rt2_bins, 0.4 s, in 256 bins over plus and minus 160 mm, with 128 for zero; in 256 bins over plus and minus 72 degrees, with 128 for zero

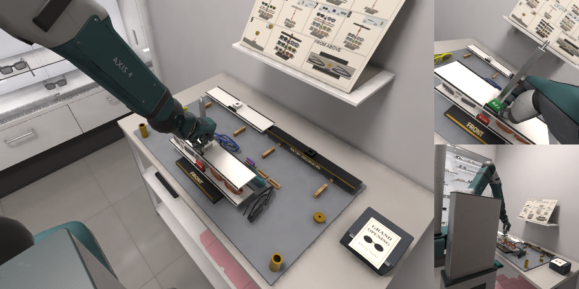R 188 -446 188, 18 2 -98, -1 -100 -2, 0, tips 15 40 124, 16 56 125, 6 45 64. Base. Camera -241 -159 712, 54 -44 -71, -66 -75 -3

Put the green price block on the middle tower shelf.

0 129 128 122 129 128 128 255 128 128 128 128 128 128 128 128 128 128 128 128
